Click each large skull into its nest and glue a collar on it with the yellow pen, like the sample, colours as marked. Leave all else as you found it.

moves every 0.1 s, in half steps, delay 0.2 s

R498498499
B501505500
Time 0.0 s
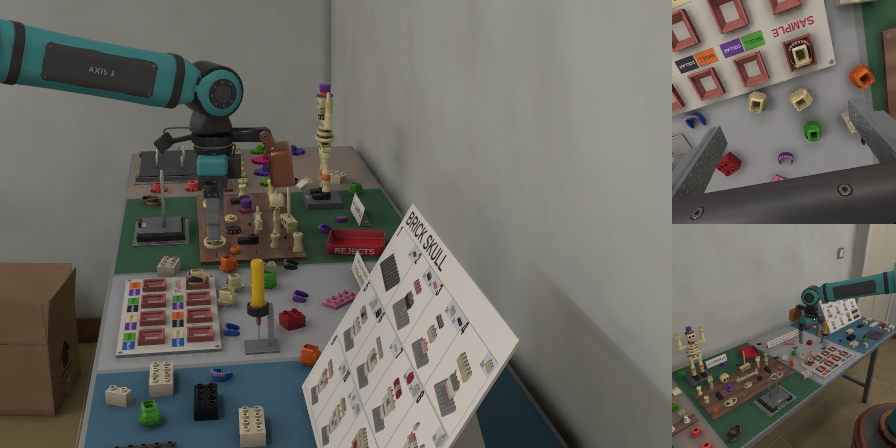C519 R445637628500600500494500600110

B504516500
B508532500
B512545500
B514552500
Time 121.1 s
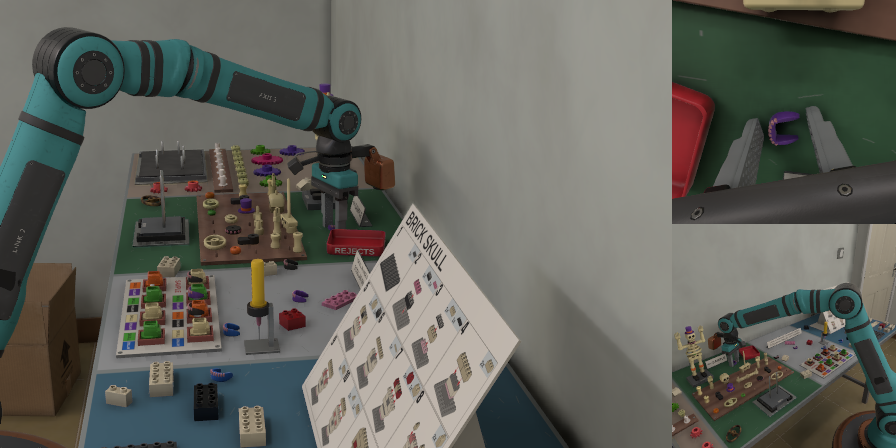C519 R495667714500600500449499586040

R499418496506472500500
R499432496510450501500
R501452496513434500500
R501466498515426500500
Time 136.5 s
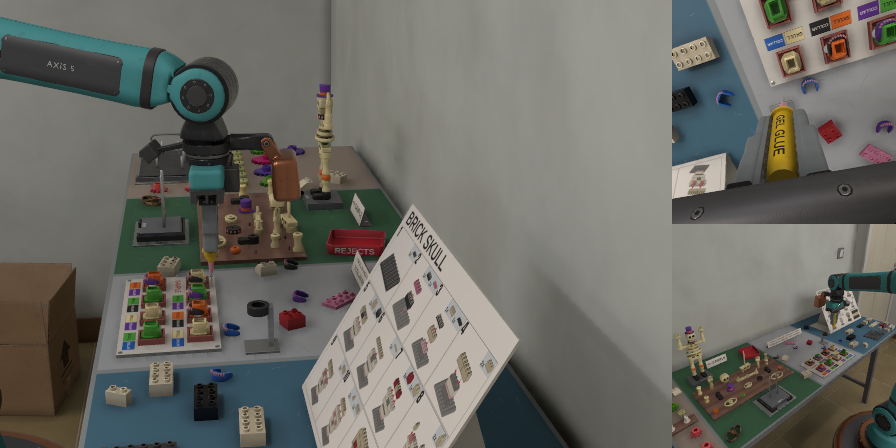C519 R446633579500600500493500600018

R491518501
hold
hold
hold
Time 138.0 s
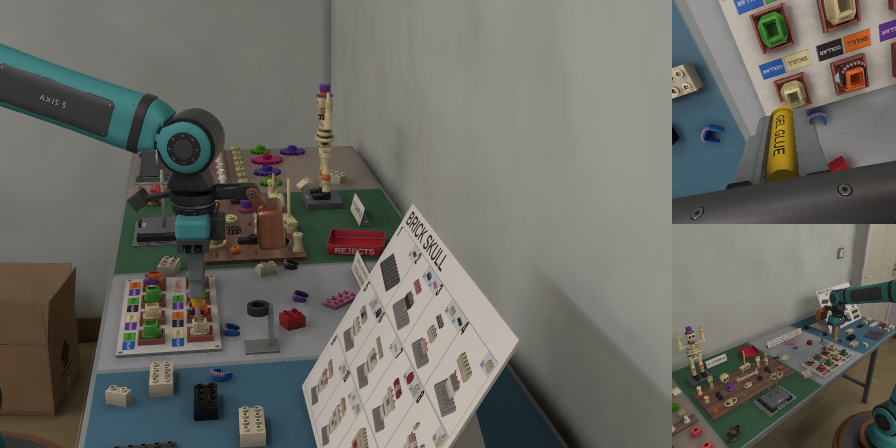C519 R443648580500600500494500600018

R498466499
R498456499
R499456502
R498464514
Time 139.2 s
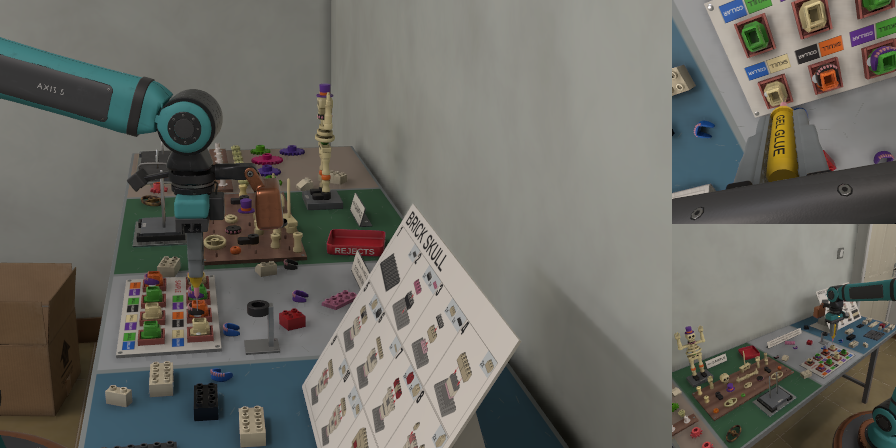C519 R442643586500600500494500600018

R498518499
hold
R500498500
R498484499
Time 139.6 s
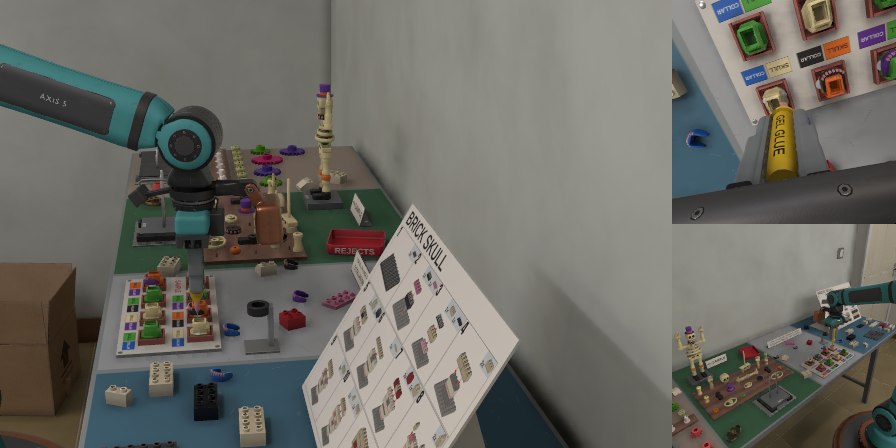C519 R442648586500600500494500600018

R498468499
R497456501
R496454505
R480464525
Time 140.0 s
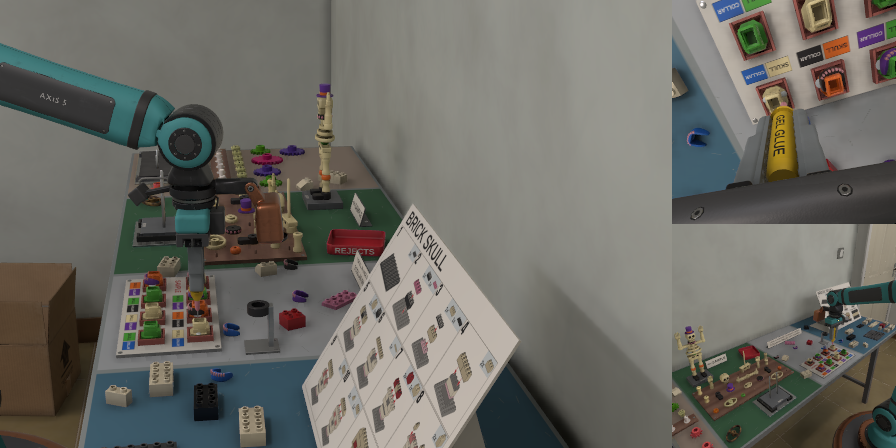C519 R442645586500600500494500600018

R464476547
R448488565
R446494571
R446498573
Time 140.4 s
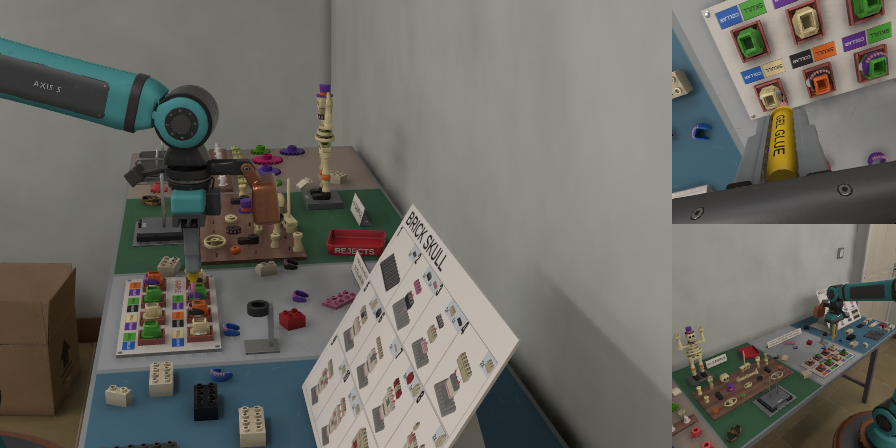C519 R438639591500600500494500600018

R446500573
R446498571
R450498566
R454498561
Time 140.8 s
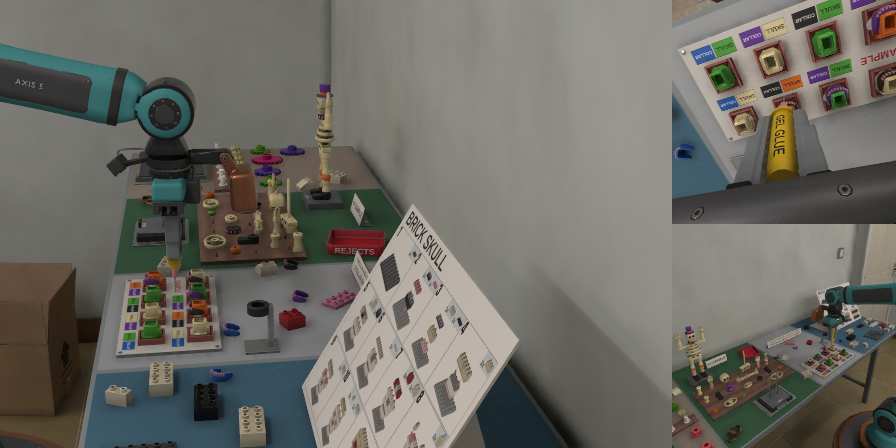C519 R429639603500600499494501600018

R458498554
R464500547
R472506537
R481518526
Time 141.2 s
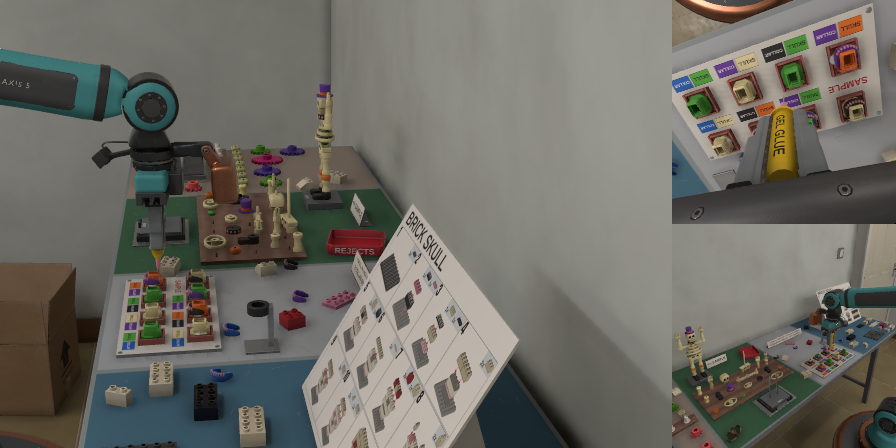C519 R422639613500600499494501600018

R489528513
R494536505
R498538499
R499530497
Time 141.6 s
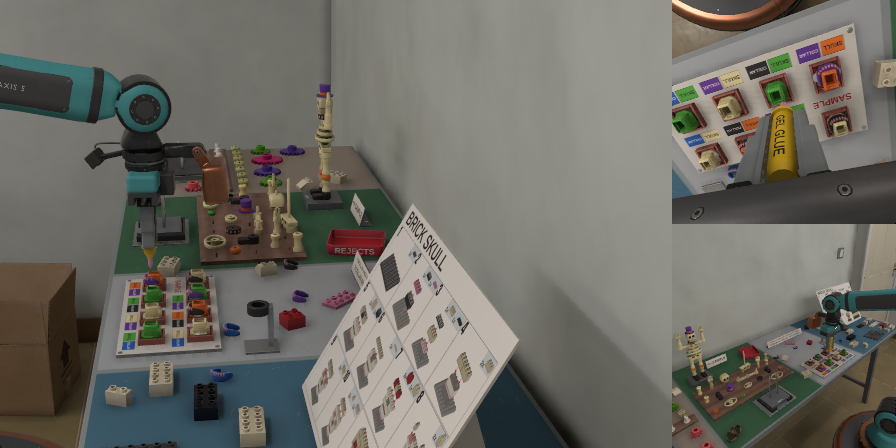C519 R419643618500600500494500600018

R499518497
hold
R498498499
R497484501
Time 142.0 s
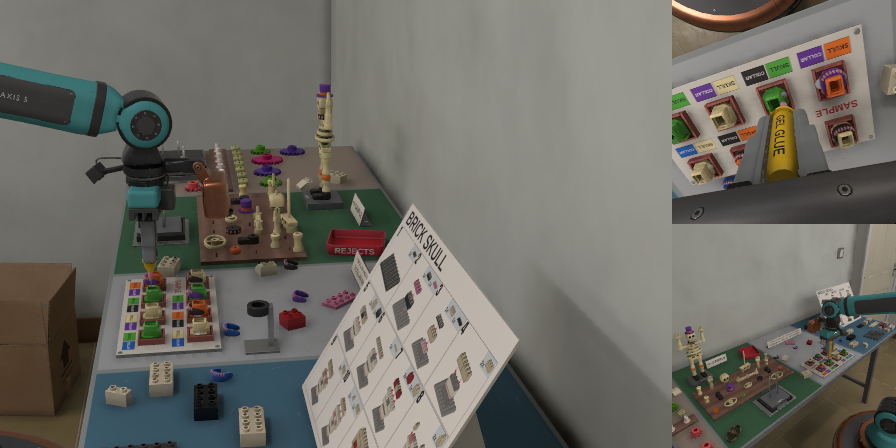C519 R419648617500600500494500600018

R497468501
R497456501
R499454497
R500464485
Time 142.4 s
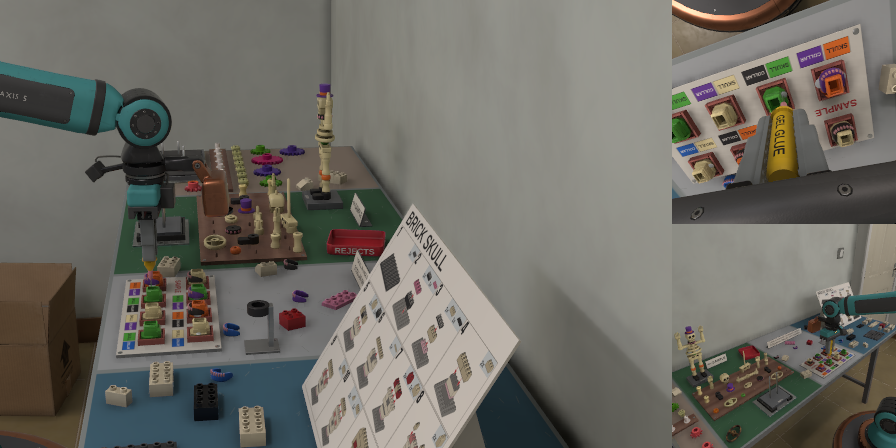C519 R418645617500600500494500600018

R502478473
R504492466
R504502466
R503516478
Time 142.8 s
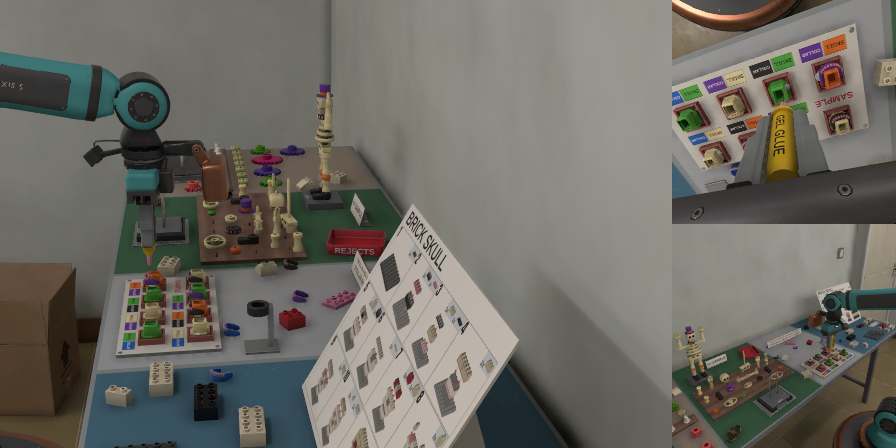C519 R419639615500600500494500600018

R499528491
R498536499
R497538501
R497530501
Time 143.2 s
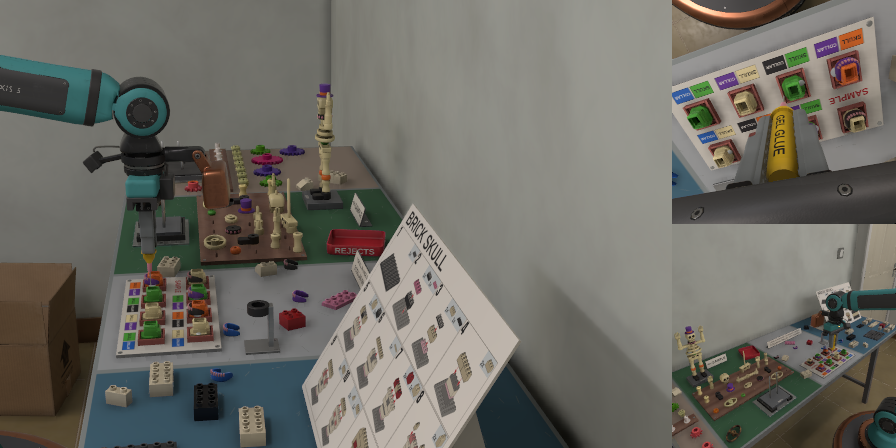C519 R420643611500600500494500600018

R497518501
hold
hold
hold
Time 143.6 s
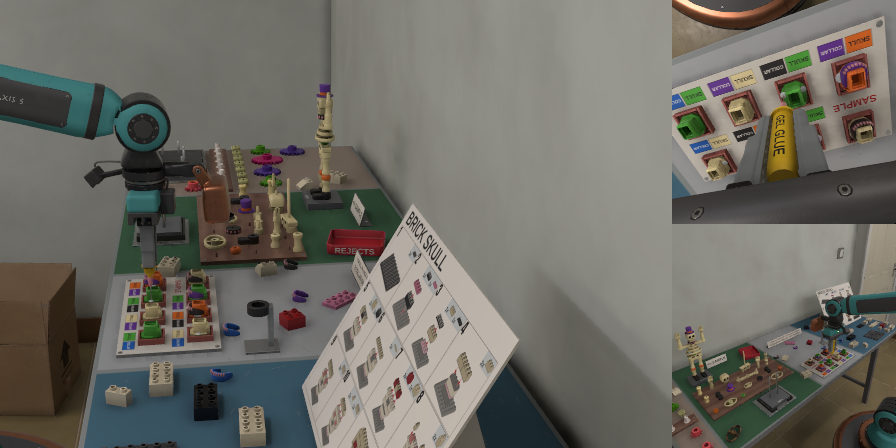C519 R419648611500600500494500600018

R498490499
R499482496
R502476473
R505478449
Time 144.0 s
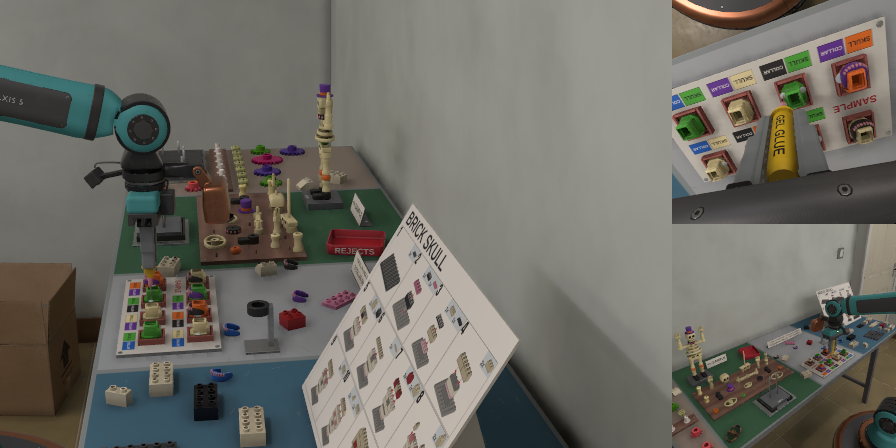C519 R419647611500600500494500600018

R507486437
R508496442
R504508461
R502516482
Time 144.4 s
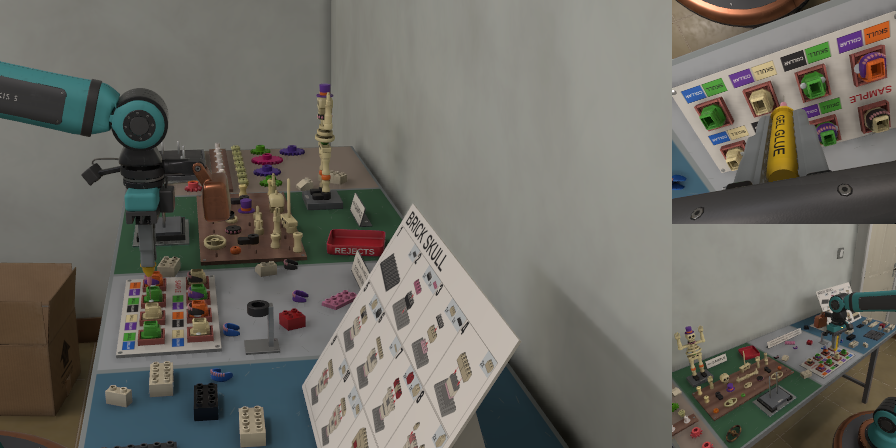C519 R421644602500600501494499600018

R500518494
R498514499
R498508499
R498500499
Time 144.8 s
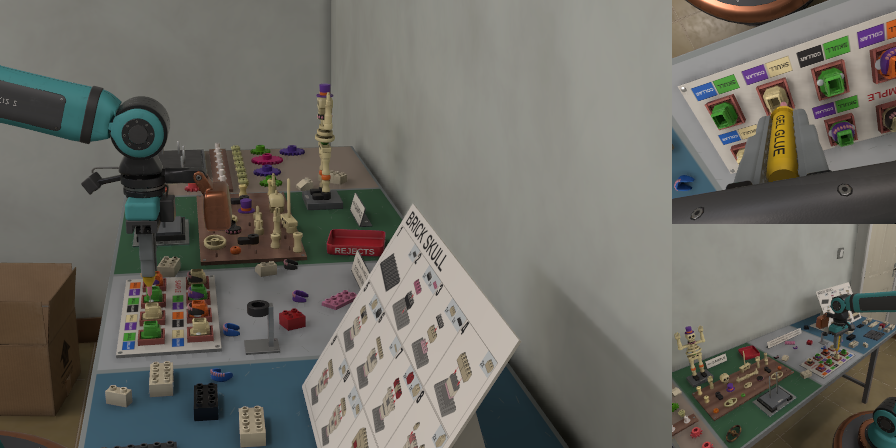C519 R421647600500600500494500600018

R498484499
R497468501
R497458501
R498454499
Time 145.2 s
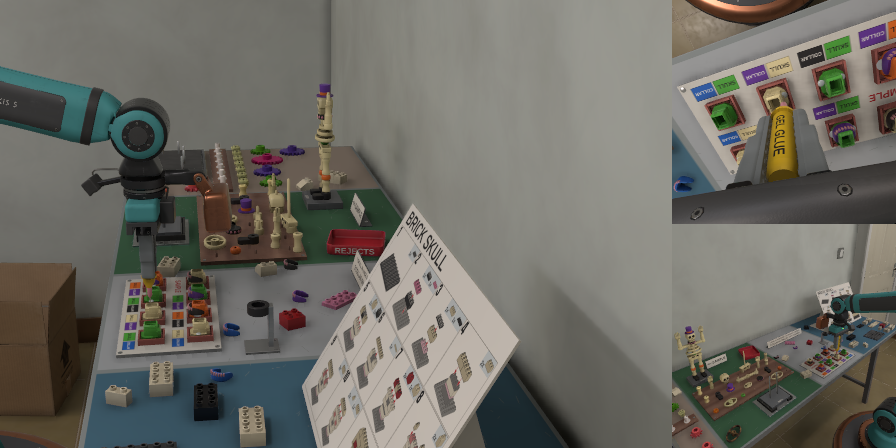C519 R421646600500600500494500600018

R500464485
R502478473
R504492466
R504502466
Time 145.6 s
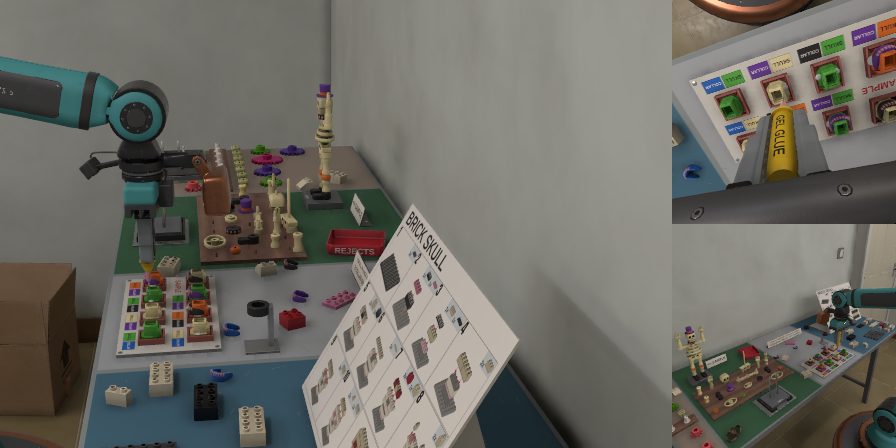C519 R421640598500600500494500600018

R503516478
R499528489
R498536499
R497538503
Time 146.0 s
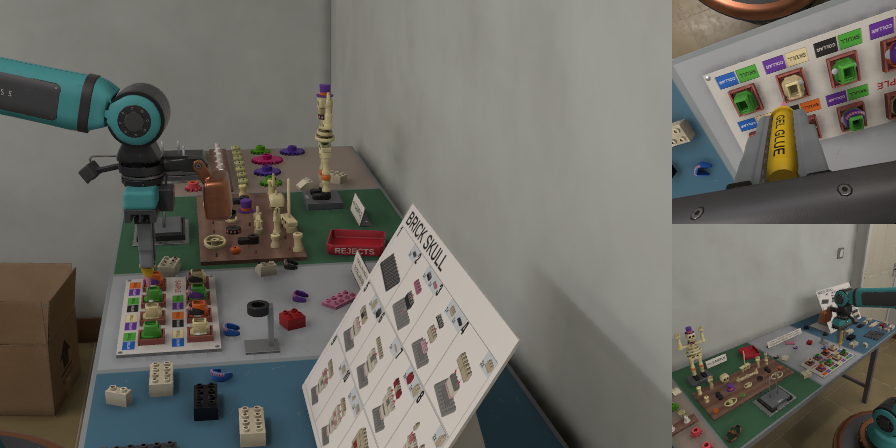C519 R422642594500600500494500600018

R497530503
R497518501
hold
hold
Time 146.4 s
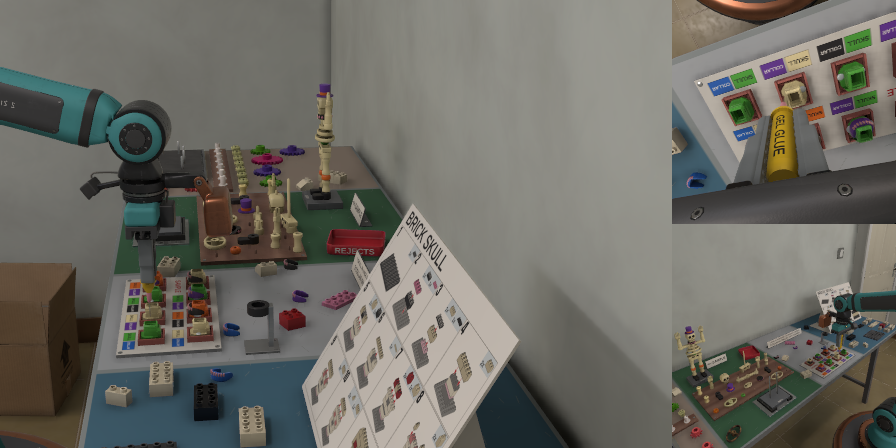C519 R422648594500600500494500600018

R498490499
R499482496
R502476473
R505478449
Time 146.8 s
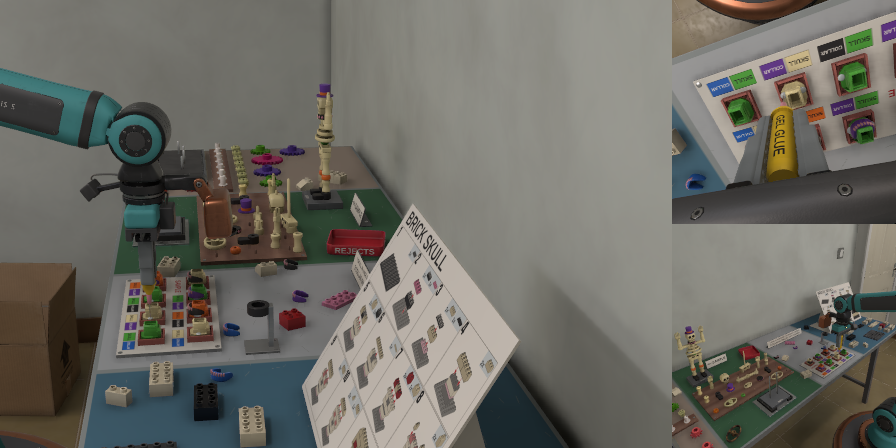C519 R422647594500600500494500600018

R507486437
R506496441
R504508461
R502516482
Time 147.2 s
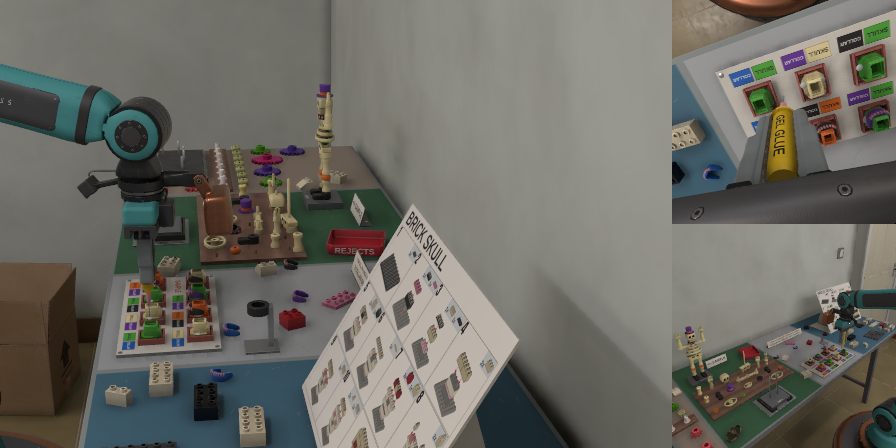C519 R424644585500600500494500600018

R499518496
R498516499
hold
R498500499
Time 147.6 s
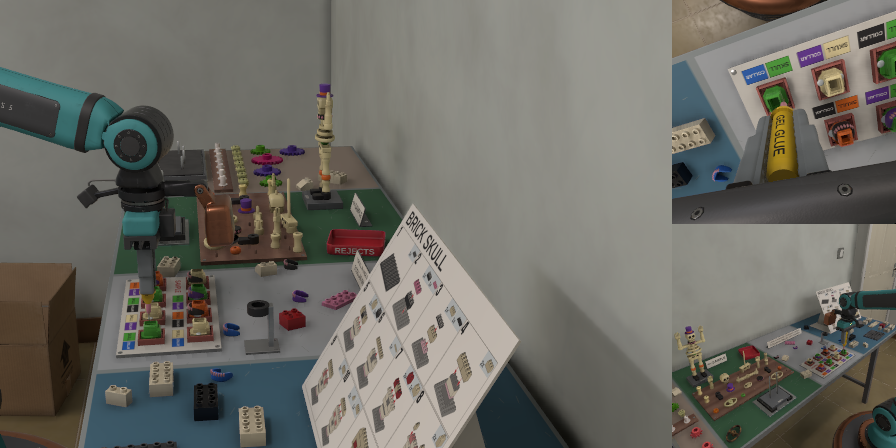C519 R424647583500600500494500600018

R497484501
R497468501
R497456501
R499454497
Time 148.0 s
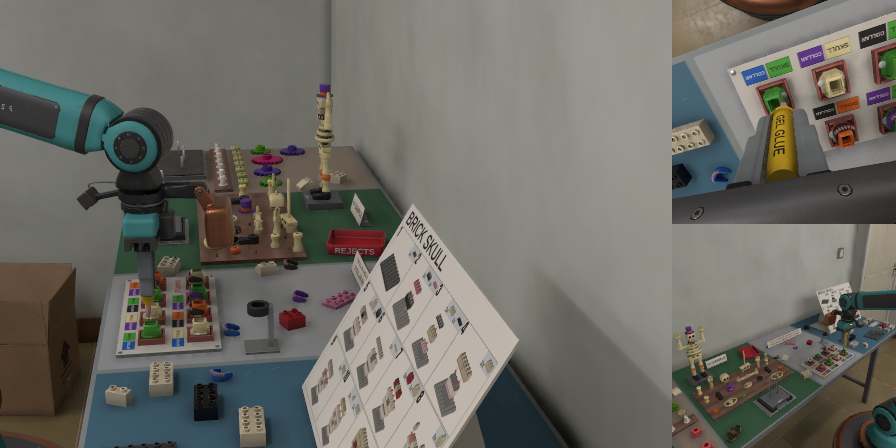C519 R424646583500600500494500600018

R500464485
R502478473
R503492465
R502502467
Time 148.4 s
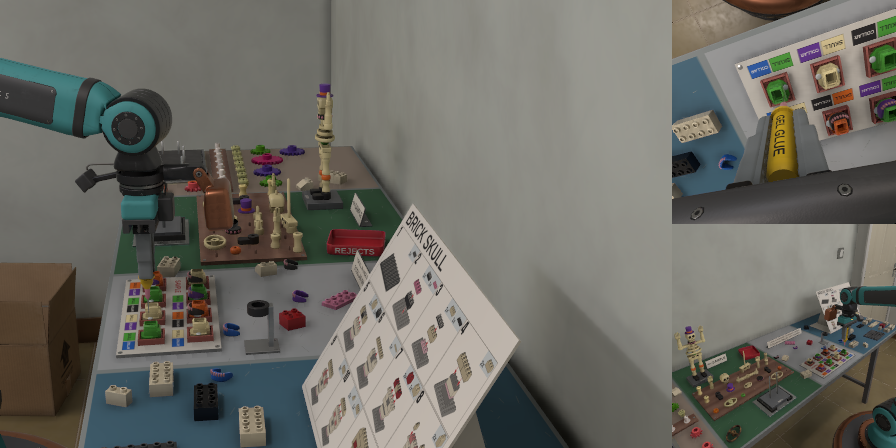C519 R424640581500600500494500600018

R501516477
R501528490
R498536499
R499538504
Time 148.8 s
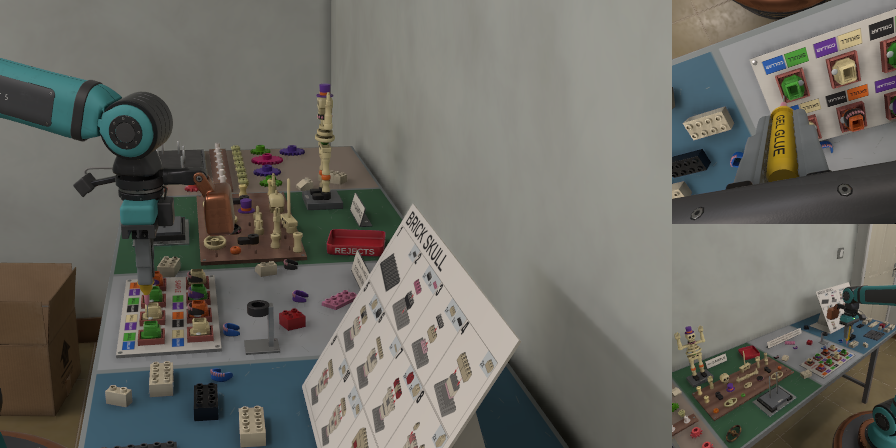C519 R425642576500600500494500600018

R497530503
R497518501
hold
hold
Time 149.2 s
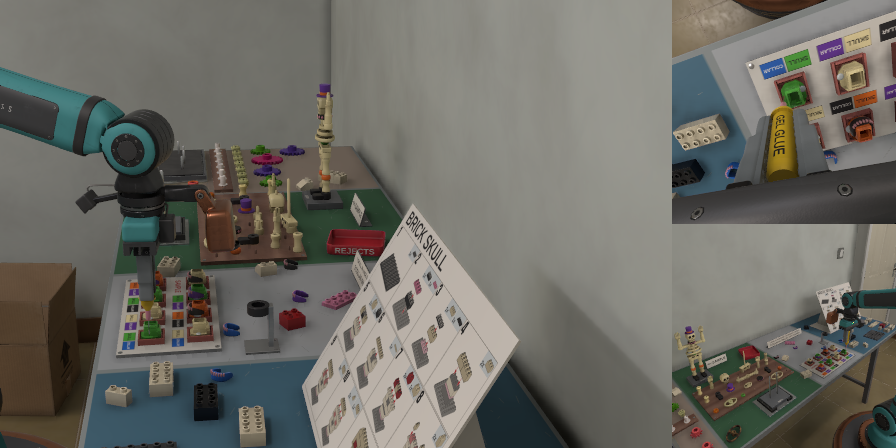C519 R425648577500600500494500600018

hold
R498478499
R498456499
R500430500
R506420500
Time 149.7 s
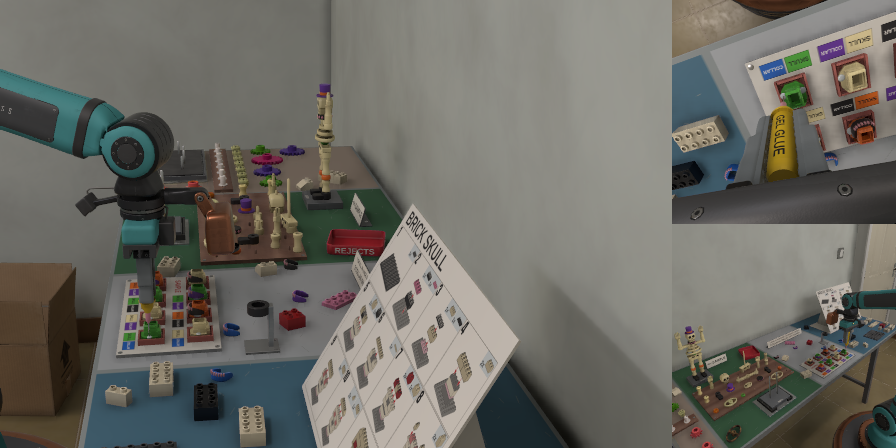C519 R425646577500600500494500600018

R540426498
R580442498
R621462496
R642478494
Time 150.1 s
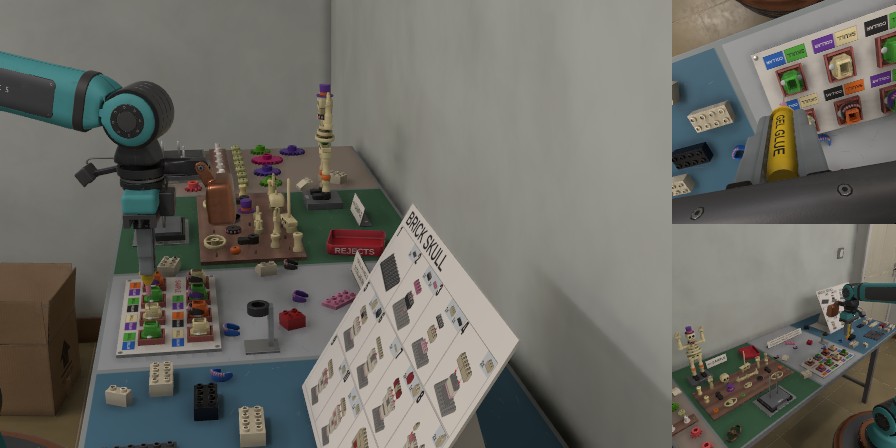C519 R428634577500600500494500600018

R649488494
R640496496
R612498497
R580498498
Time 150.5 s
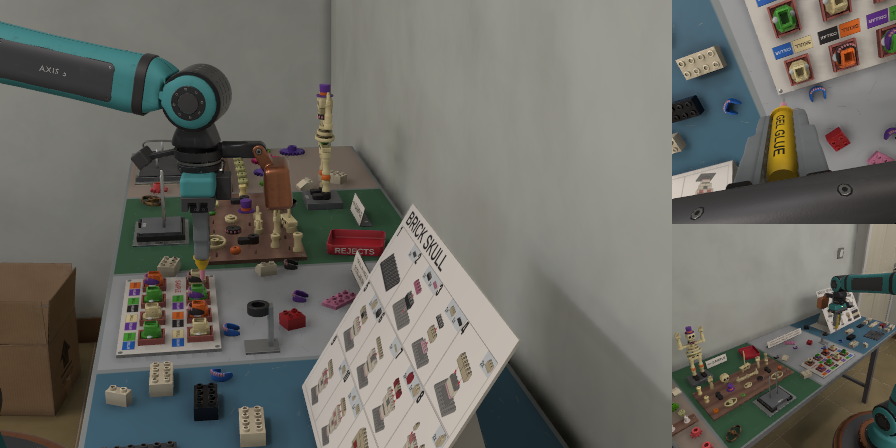C519 R453630576499600500494500600018

R544498499
R519498500
hold
hold
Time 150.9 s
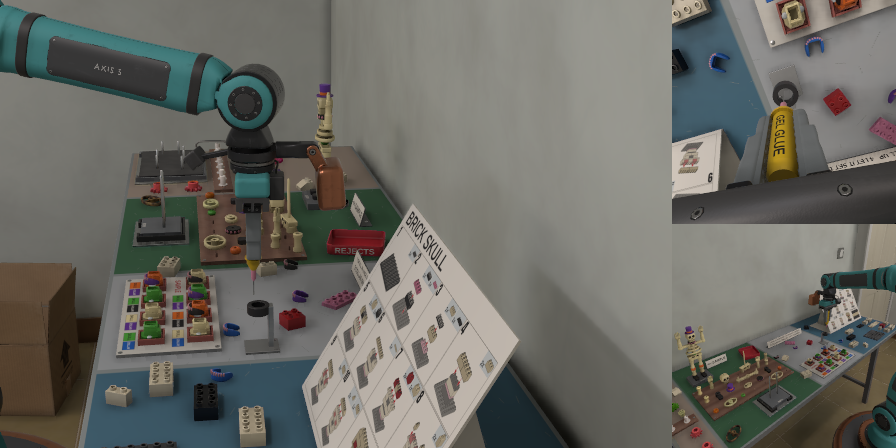C519 R466630576499600500494500600018

hold
R499514502
R499534502
R499556502
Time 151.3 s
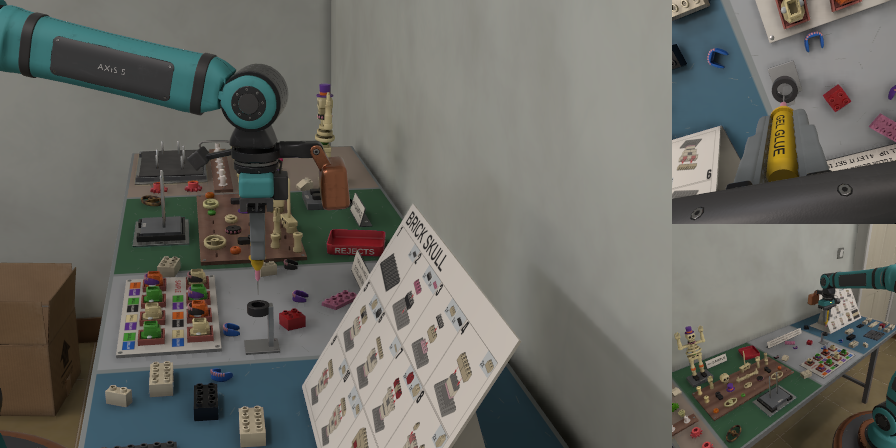C519 R466631576500600500494500600018

R498568499
R498566499
R498556499501500498500
R497544501
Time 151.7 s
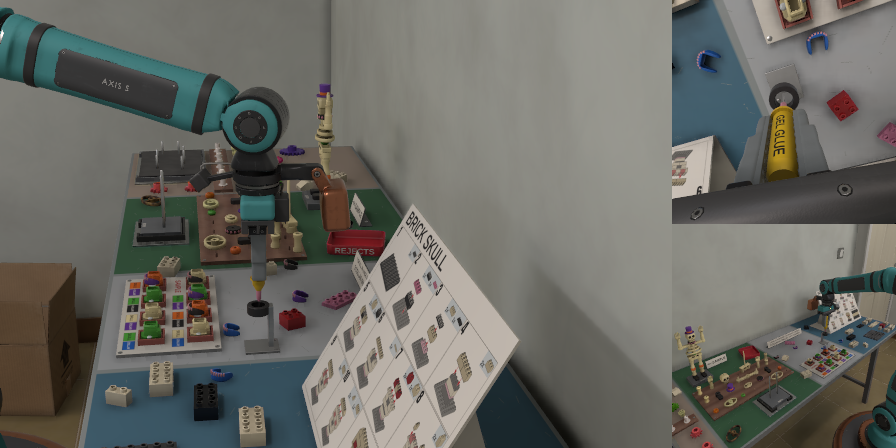C519 R467642576500600500494500600018

R497532501
R497520501
hold
hold
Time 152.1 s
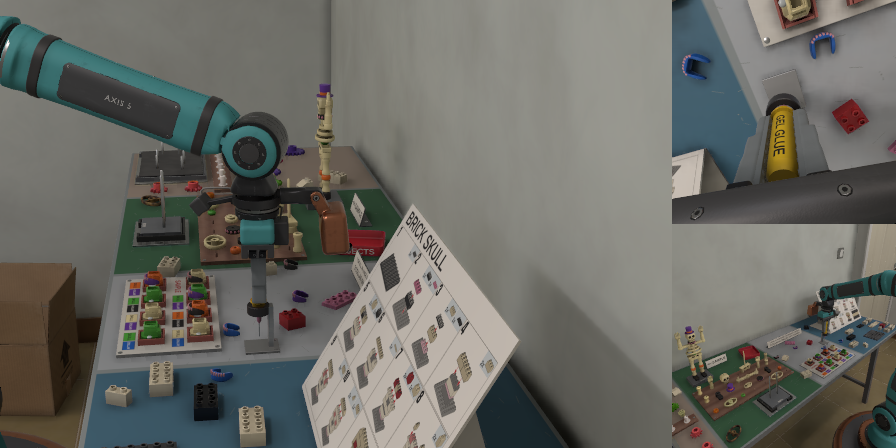C519 R467648576500600500494500600018

hold
R498498499500500500522
hold
hold
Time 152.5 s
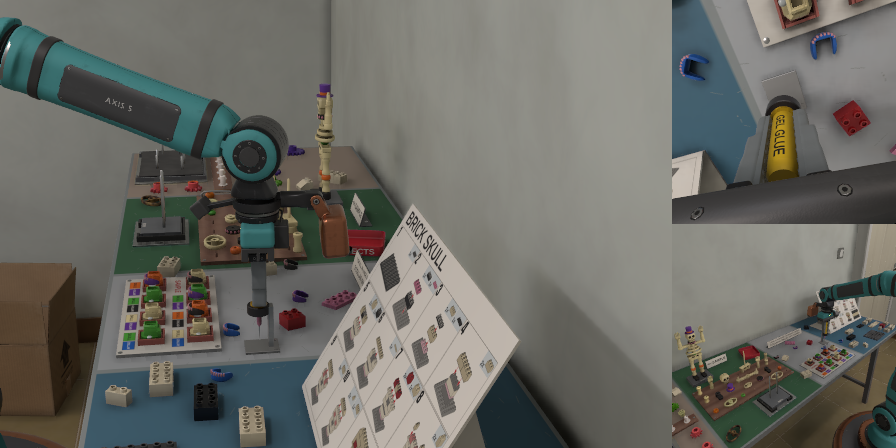C519 R467649576500600500494500600031

hold
R497494501
R497478501
R499456502
R500432500
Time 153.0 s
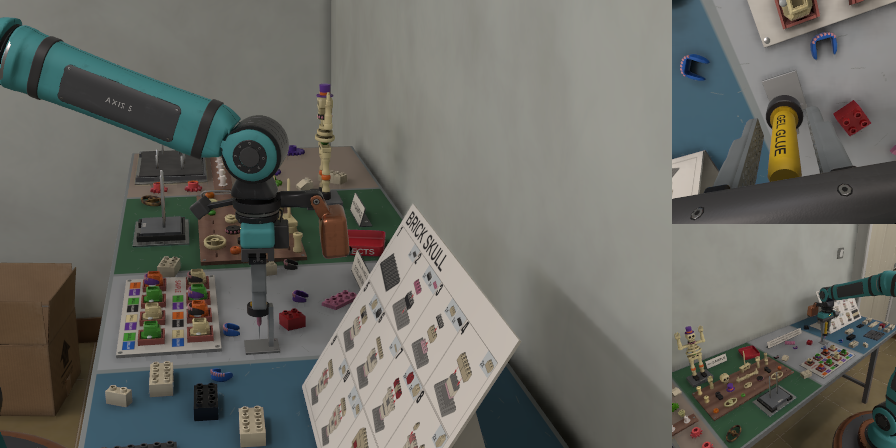C519 R467648576500600500494500600040

R500414500
R498406499
R491408501500502500500
R461430505500512500500
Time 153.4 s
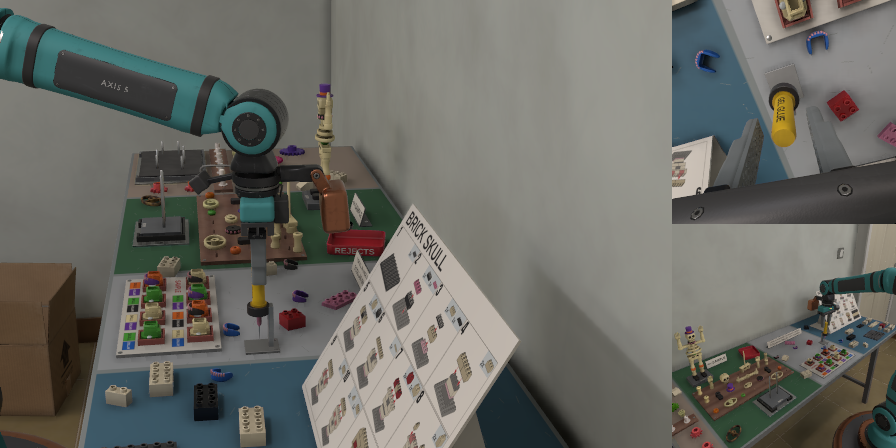C519 R467635576500600500494500600040

R428458509503526499500
R402480511505550497500
R397492508508568496500
R400498498509580499500
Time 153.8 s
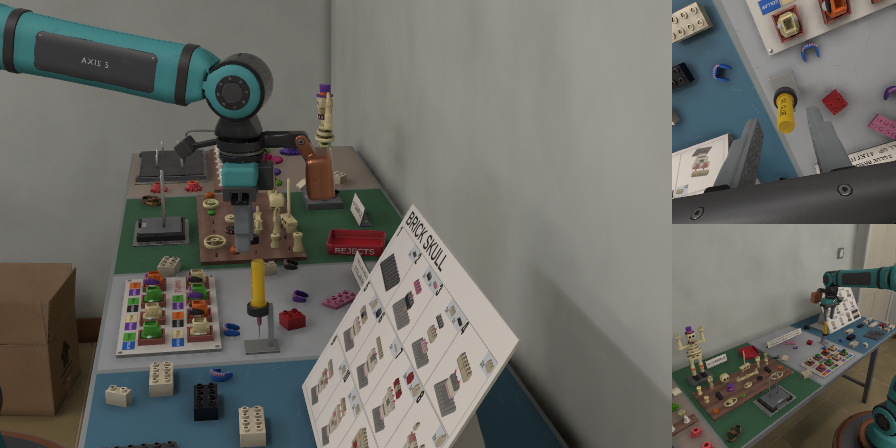C519 R457626577501600501508498600040

R409498484511584499500
R433498458510586501500
R466498435512586502500
R502500421512586502500
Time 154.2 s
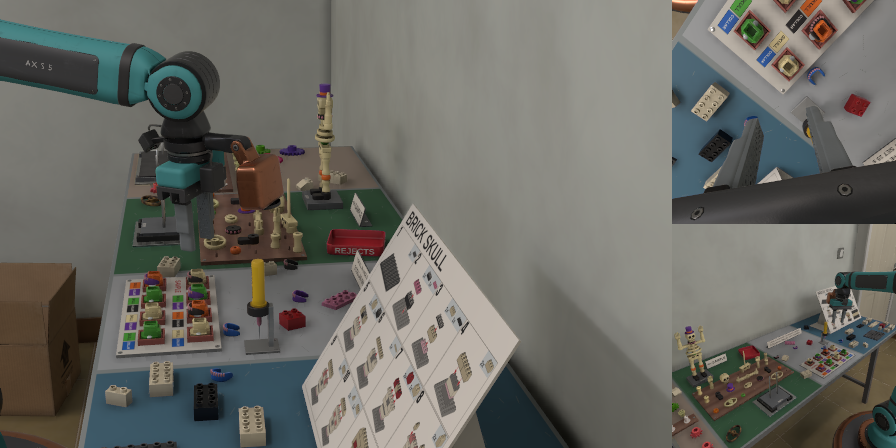C519 R441626574504600506554492584040

R530500417511586504500
R548504421511586504500
R554514427513584506500
R548538442515584507500
